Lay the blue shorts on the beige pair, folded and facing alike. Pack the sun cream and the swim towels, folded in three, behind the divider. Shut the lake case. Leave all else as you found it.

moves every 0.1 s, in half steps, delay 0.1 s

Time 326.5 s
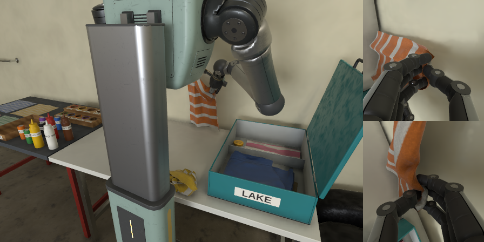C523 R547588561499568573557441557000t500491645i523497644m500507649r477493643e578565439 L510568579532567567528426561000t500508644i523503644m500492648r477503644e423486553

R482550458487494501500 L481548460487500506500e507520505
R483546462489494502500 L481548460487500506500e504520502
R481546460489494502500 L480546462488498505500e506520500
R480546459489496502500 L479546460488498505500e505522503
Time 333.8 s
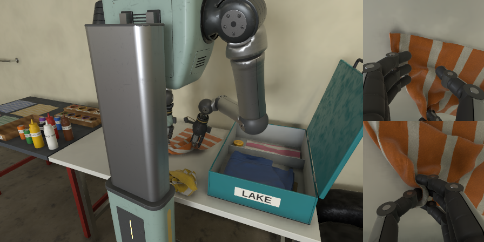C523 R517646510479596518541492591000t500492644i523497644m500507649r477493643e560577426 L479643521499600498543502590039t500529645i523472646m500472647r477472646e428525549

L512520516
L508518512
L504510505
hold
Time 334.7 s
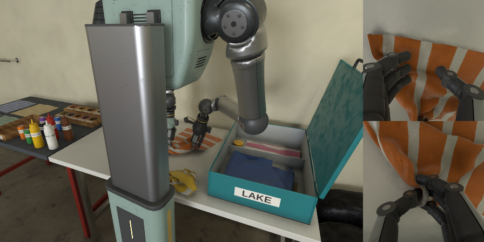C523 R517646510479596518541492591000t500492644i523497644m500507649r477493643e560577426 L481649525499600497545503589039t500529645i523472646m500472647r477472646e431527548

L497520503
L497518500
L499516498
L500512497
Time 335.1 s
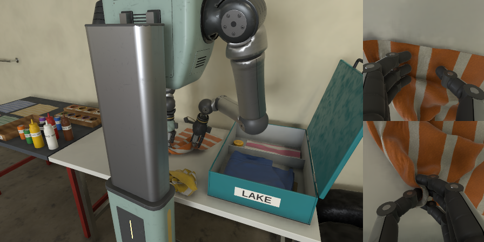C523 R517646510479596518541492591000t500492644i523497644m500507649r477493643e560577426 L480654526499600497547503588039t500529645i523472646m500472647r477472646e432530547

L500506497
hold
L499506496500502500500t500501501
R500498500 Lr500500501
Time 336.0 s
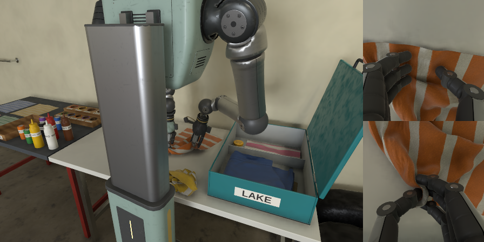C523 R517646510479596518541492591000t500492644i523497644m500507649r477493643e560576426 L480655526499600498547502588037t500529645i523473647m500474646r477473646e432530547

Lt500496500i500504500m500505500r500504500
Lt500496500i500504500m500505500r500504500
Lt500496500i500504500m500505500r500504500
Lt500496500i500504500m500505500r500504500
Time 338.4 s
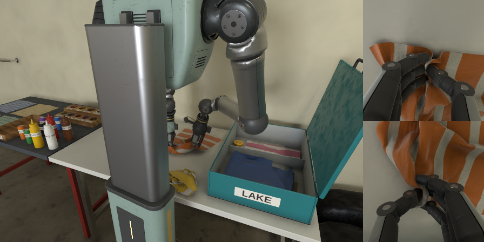C523 R517646510479596518541492591000t500492644i523497644m500507649r477493643e560576426 L481655526499600498547502588000t500514645i523500645m500496647r477499645e432530547

hold
Lm500510496
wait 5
L497504497
hold
hold
L496502495
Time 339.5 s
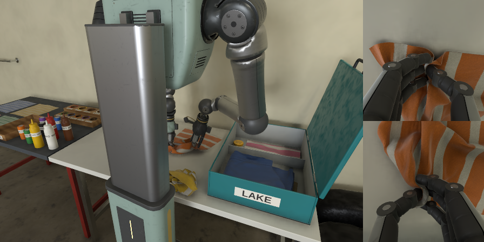C523 R517646510479596518541492591000t500492644i523497644m500507649r477493643e560577426 L481655526499600498547502588000t500513645i523502644m500495647r477501644e432530547

hold
L497502497
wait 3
R506488500500500497500 L501482504504498499500e500486506
R511476506500502497500 L504460510506496498500e494472511
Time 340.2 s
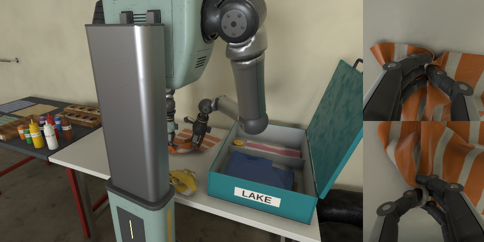C523 R517646510480596517541492591000t500492644i523497644m500507649r477493643e560577426 L481654526499600498547502588000t500513645i523502644m500495648r477501644e432530547

R515466511502504496500 L507440517509494495500
R521460511500504494500e500494524 L507428520512494495500
R523452514502504493500e501492531 L513420524513496494500
R523450517503504492500e512488535 L515424524515496492500m500512495
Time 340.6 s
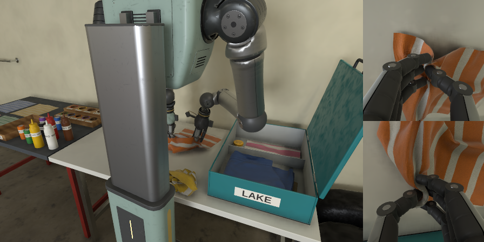C523 R521638513484597519543490590000t500492644i523497644m500507649r477493643e560576429 L482641530503600506544494590000t500512645i523502644m500494648r477501644e428523550

R525440523509502492500e534478536 L518424524517494493500r500501500
R529432527513500491500e554468535 L520428523517496493500i500501500
R532428528516500491500e568456539 L524428524519496494500
R531426529518500490500e574446542 L524426524519496494500
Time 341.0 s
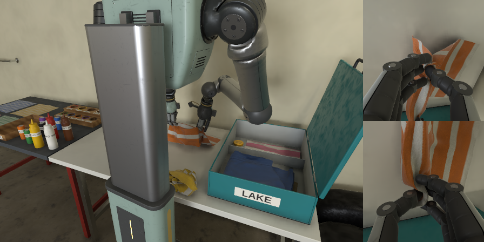C523 R526624519490596527544480588000t500492644i523497644m500507649r477493643e567571436 L486624536508598518540480589000t500511645i523503644m500494648r477501644e425514552

R531428526518500490500e570442540 L525428523517496493500i500501500
R529428527516500491500e560442535 L523428523519496491500
R529426527516498491500e553442533 L523428523519496491500
R529426527516498491500e552440532 L524428521519496494500
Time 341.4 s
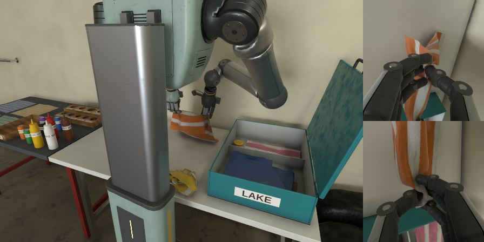C523 R534609526497592539541465584000t500492644i523497644m500507649r477493643e582559444 L492608543514594532536465587000t500511645i523503644m500494648r477502644e427507554

R529428527516498491500e552436529 L526430520519494494500i500501499
R532428528517498493500e552430523 L528428520520494493500e548450503
R535428528519498491500e551428516 L530428519520494493500e564428500
R534428526517496493500e547426512 L529430517519494494500e574414494
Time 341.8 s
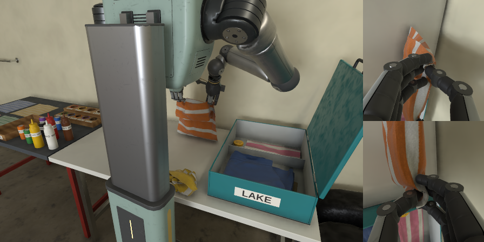C523 R541593532503586551538452579000t500492644i523497644m500507649r477493643e593545450 L498593548517587546530451582000t500511645i523503644m500494648r477502644e434497555

R535428525517496493500e545424506 L527430516519494494500e578408485
R535428525517496493500e541426501 L530428516519492494500e580408476
R532428525517496493500e532444494 L529430515519492497500e577410467
R534430524517496493500e525466486 L527432516519494497500e572412458
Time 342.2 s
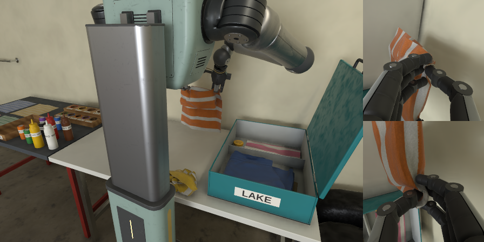C523 R549577539506578562532440573000t500492644i523497644m500507649r477493643e603529451 L504577553518579559523439575000t500511645i523503644m500494648r477502644e450477552

R538432522517496493500e524474476 L532432512519492494500e573414447
R544434520516494491500 L537434505516490494500e577420436
R544440514515492492500 L540440500516490497500e577428430
R543446510513492494500e521496460 L539448495513490499500e570438425
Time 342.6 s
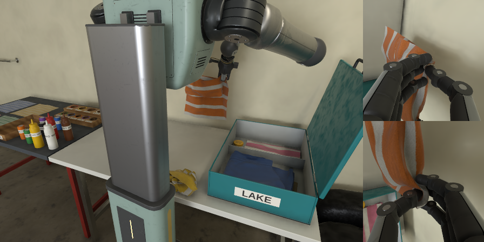C523 R558563545508569572525429566000t500492644i523497644m500507649r477493643e609522447 L512562556517570570516428568000t500511645i523503644m500494648r477502644e467458540

R539456508510494494500 L532458494510492499500e556448430
R528466508509494495500 L523466496509494498500e539462444
R512480505 L511480498504496499500e521482469
Le506496492
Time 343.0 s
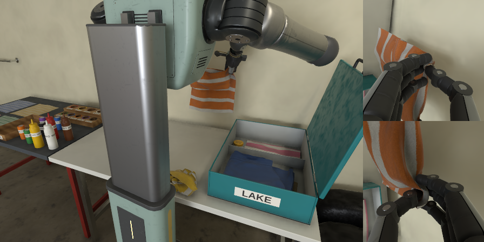C523 R566554547506564577520424562000t500492644i523497644m500507649r477493643e613520439 L519554555514564576512423563000t500511645i523503644m500494648r477502644e480446525

hold
hold
R496498498
hold
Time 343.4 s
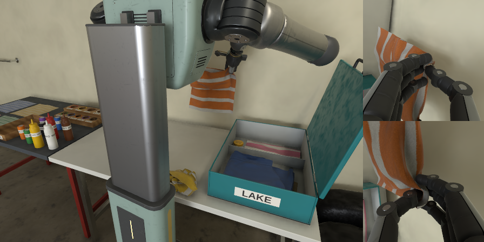C523 R566554547506564577519424562000t500492644i523497644m500507649r477493643e613520439 L519554555513564575512423563000t500511645i523503644m500494648r477502644e480445523

L496498495
hold
hold
hold
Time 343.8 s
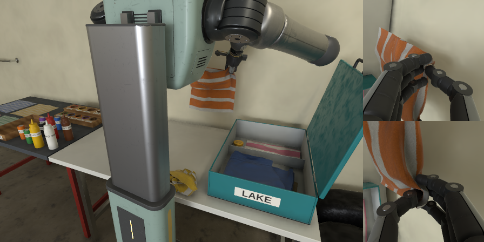C523 R566554547506563577519424561000t500492644i523497644m500507649r477493643e613520439 L519554555513564575512423563000t500511645i523503644m500494648r477502644e480445523

hold
hold
hold
hold
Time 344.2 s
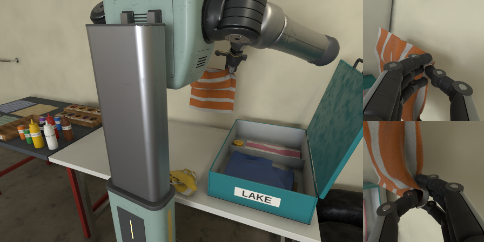C523 R566554547506564577519424561000t500492644i523497644m500507649r477493643e613520439 L519554555513564575512423563000t500511645i523503644m500494648r477502644e480445523

hold
hold
hold
hold
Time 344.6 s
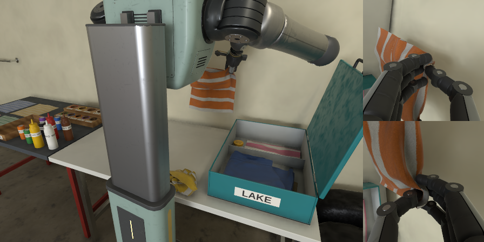C523 R566554547506564577519424561000t500492644i523497644m500507649r477493643e613520439 L519554555513564575512423563000t500511645i523503644m500494648r477502644e480445523

hold
hold
hold
hold
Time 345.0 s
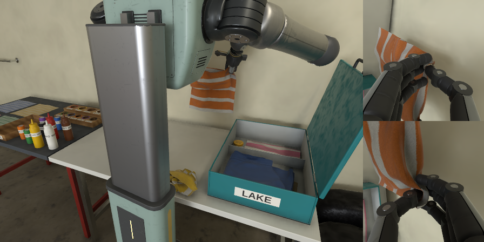C523 R566554547506564577519424561000t500492644i523497644m500507649r477493643e613520439 L519554555513564575512423563000t500511645i523503644m500494648r477502644e480445523

hold
R511496488496500498500 L508498488497500500500
R524496476493500498500 L520496474494500500500
R535494467492498499500 L532494464493498501500
R542492460490498498500 L538492459491498502500
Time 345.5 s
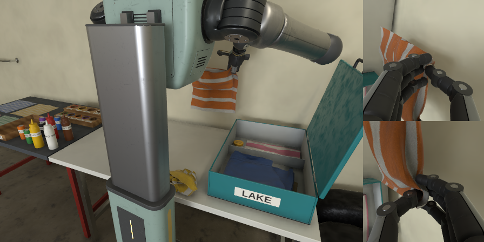C523 R569554544507566575519426564000t500492644i523497644m500507649r477493643e615518437 L522553552513567574512425565000t500511645i523503644m500494648r477502644e481445523

R545492458489498496500 L543492455489498502500
R545492458487498498500 L543494455489500502500e515498484
R544492459487498498500 L541494456489500502500e518500481
R544492459487498498500 L543492457489498499500t500488495e518502484
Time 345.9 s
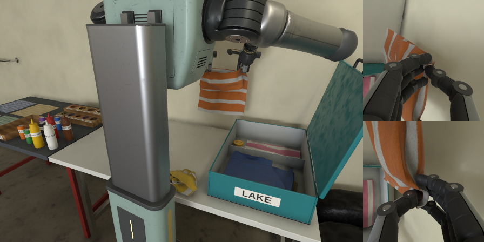C523 R580552534506572569516431571000t500492644i523497644m500507649r477493643e618514428 L532552542511572568513431571000t500511645i523503644m500494648r477502644e485445519

R544492459487498498500 L543494457490498501500
R547492459487498498500e512468463 L541494456489500502500
R547494459487498498500e514460458 L541492456489500502500m500513495
R545492458489500496500e508468464 L541492456490498501500r500501500
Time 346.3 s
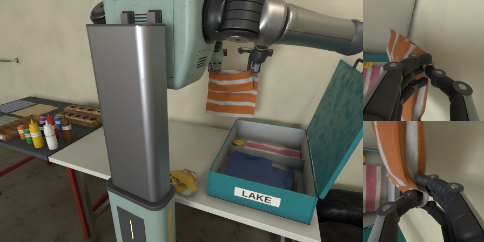C523 R591551525506578562514437577000t500492644i523497644m500507649r477493643e621508420 L542551533509578562512438577000t500511645i523503644m500494648r477502644e489445515

R540492460489498496500e505474469 L538494459490498501500i500501500
R538494464490498498500e503470470 L535494461490500501500
R533494471490500498500 L526496469492500499500
R524494476493500498500 L520496477493500501500
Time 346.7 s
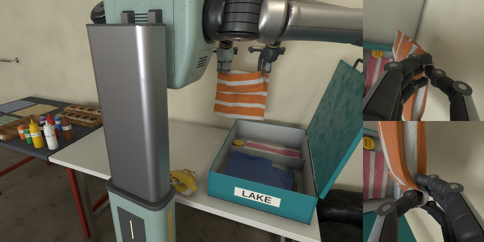C523 R601550517507582556513443581000t500492644i523497644m500507649r477493643e623501411 L551550524508583556512444582000t500511645i523503644m500493649r477502644e494446511

R511496488 L509498489
L499498496
L496498498
R496498498499500498500
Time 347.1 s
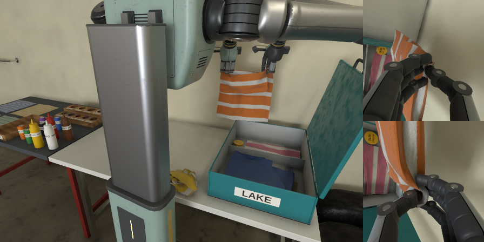C523 R603550515507583555512445583000t500492644i523497644m500507649r477493643e623500409 L554550521507584554513446583000t500511645i523504644m500493649r477502644e495447509

hold
hold
hold
hold
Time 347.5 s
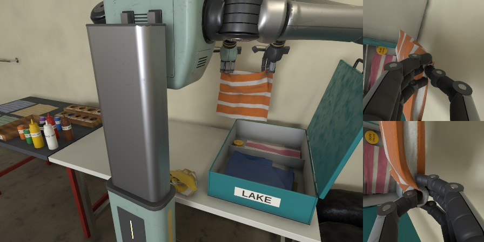C523 R603550514508584554512445583000t500492644i523497644m500507649r477493643e623500409 L554550522508584554513446583000t500511645i523504644m500493649r477502644e495447509

R496496501 L494498500
R494496502 L493498501
hold
L496498501
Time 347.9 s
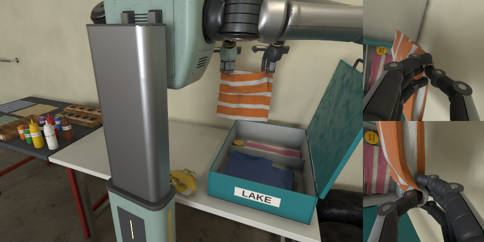C523 R603550515508584554512445583000t500492644i523497644m500507649r477493643e623500410 L553550522508584554513446583000t500511645i523504644m500493649r477502644e495447509

hold
hold
hold
hold
